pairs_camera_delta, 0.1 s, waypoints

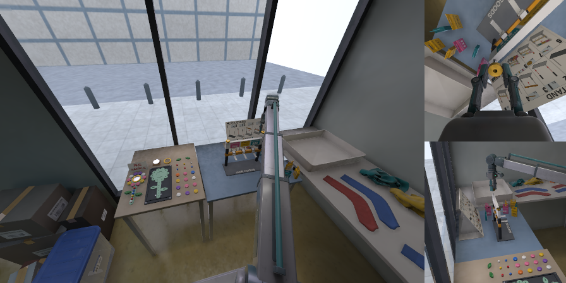R 373 -76 1029, -1 81 59, -84 -32 43, 29. Base. Camera 824, 0 -80 -60

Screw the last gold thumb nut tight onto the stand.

position x=+6 y=-3 z=+1 rotation rx=+0.2 ry=-1.2 rz=-1.3 grip=-29 | base forward=+0 left=+0 turn_left=+0.0
